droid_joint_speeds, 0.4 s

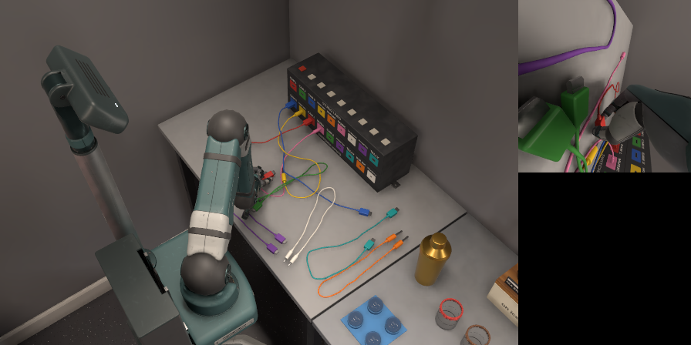R joints -46 53 124 -59 -66, 452 369 13, 80 3 -60, -5 100 -1, 6, tips 15 33 124, 15 63 126, 7 45 64. Torso joints 697. Base. Camera -115 -640 1497, 29 55 -78, 84 -54 -6

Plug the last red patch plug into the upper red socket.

[-0.02, -0.32, -0.10, 0.43, 0.01, 1.00, 0.001, 0.001, -0.002, 0.000, -0.003, 0.000, 0.000, 0.000, -0.003, 0.000, 0.000, 0.000, 0.000]
